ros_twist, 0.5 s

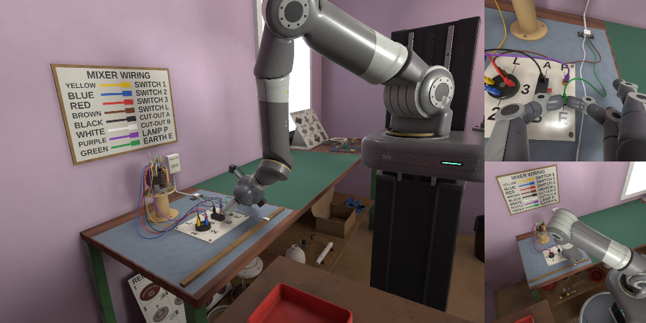R 251 -506 31, 1 -74 -67, -99 -11 11, 3, tips 0 -15 158, 30 94 176, 0 11 160, -30 94 176. Base. Camera 865 135 424, -71 -66 -25, -67 74 -7

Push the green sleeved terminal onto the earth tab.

twist: {linear: {x: -0.002, y: 0.009, z: 0.000}, angular: {x: 0.61, y: 0.02, z: -0.05}}
gripper: {position: 0.000}
thumb: {thumb_x: 0.000, thumb_y: 0.000, thumb_z: 0.000}
index: {index_x: 0.000, index_y: 0.000, index_z: 0.000}
middle: {middle_x: 0.000, middle_y: 0.000, middle_z: 0.000}
ring: {ring_x: 0.000, ring_y: 0.000, ring_z: 0.000}
cmd_vel: {linear: {x: 0.000, y: 0.000}, angular: {z: 0.000}}
